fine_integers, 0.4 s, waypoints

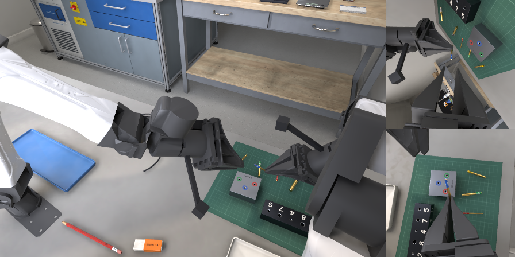R 422 -192 925, -19 57 -80, 93 37 4, 3. L 364 -128 966, 70 -56 -44, 2 64 -77, 22. Camera 54 -234 1404, 58 41 -71, 54 -84 -4
42159,-19157,92525,-14301,-21530,-5282,269,36406,-12805,96647,-4029,21686,-10316,2195

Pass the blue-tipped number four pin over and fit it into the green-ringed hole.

42053,-18488,92691,-15006,-20570,-5505,0,36891,-13512,96418,-4095,21379,-10495,2195
